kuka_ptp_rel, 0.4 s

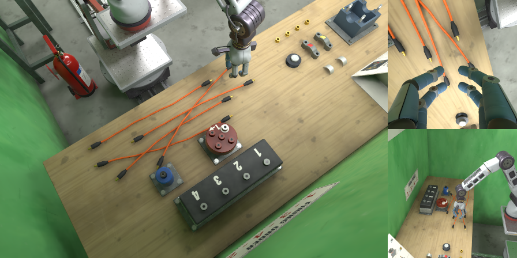R joints -18 27 108 2 47 -141, 781 164 100, -2 2 -100, -92 39 3, 26, tips 18 -23 147, 18 19 146, -18 19 146, -18 -19 146. Torso joints 394. Base. Camera 1145 -248 926, -29 18 -94, 56 83 -2

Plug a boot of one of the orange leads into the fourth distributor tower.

PTP_REL {A1 0.55, A2 5.03, A3 -3.33, A4 0.26, A5 -2.75, A6 -11.86}
GRIP(28.2)
